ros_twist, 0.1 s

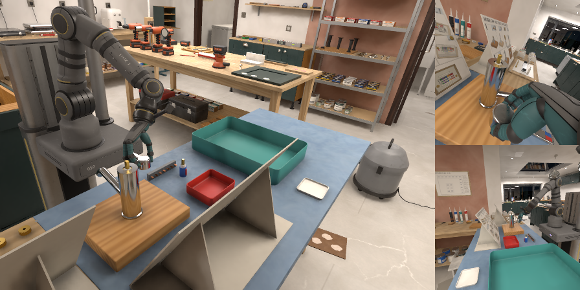R 438 -20 138, 44 -5 -90, -10 -99 0, 30, tips 14 15 104, 20 58 105, 4 58 105. Base. Camera 991 -430 560, -52 72 -47, 79 61 6

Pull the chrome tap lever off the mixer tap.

twist: {linear: {x: -0.001, y: 0.002, z: -0.152}, angular: {x: 0.00, y: 0.00, z: 0.00}}
gripper: {position: 0.015}
thumb: {thumb_x: 0.000, thumb_y: 0.000, thumb_z: 0.000}
index: {index_x: 0.000, index_y: 0.000, index_z: 0.000}
middle: {middle_x: 0.000, middle_y: 0.000, middle_z: 0.000}
cmd_vel: {linear: {x: 0.000, y: 0.000}, angular: {z: 0.00}}
